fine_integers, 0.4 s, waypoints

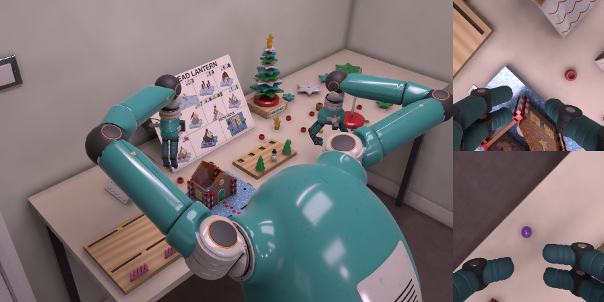R 293 -470 83, 1 0 -100, 67 74 0, 24, tips 0 -21 130, 12 20 130, -12 20 130. L 513 19 149, -4 4 -100, 66 -75 -6, 30, tips 0 24 146, 12 -23 147, -12 -23 146. Base. Camera -364 642 937, 59 -57 -58, -69 -72 0
29256,-47041,8348,11244,29284,51,2372,0,-2099,12964,1151,1972,13016,-1152,1995,13024,51294,1901,14921,-28878,-10969,326,2996,0,2416,14552,1151,-2312,14673,-1152,-2269,14638,0,0,0

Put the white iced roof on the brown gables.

29246,-47028,8327,11244,29283,52,2391,0,-2092,12973,1152,1995,13022,-1151,2018,13031,54046,3548,14494,-25417,-17794,496,3019,0,2437,14549,1151,-2324,14668,-1152,-2281,14632,1,-7,0
